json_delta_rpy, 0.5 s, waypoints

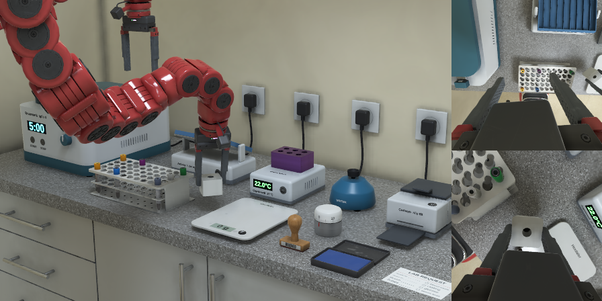R 632 -158 990, 16 20 -97, 77 -63 0, 49. L 716 146 1226, 0 0 -100, 14 -99 0, 80. Camera -715 -1274 1570, 75 60 -28, 62 -79 -2

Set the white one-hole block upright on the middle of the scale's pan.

{"right": {"position": {"x": -2.4, "y": -101.8, "z": 1.1}, "rotation": {"roll": -0.2, "pitch": -0.2, "yaw": -23.1}, "grip": 0.49}, "left": {"position": {"x": 0.7, "y": 0.2, "z": -0.6}, "rotation": {"roll": -0.2, "pitch": -0.3, "yaw": -0.4}}}
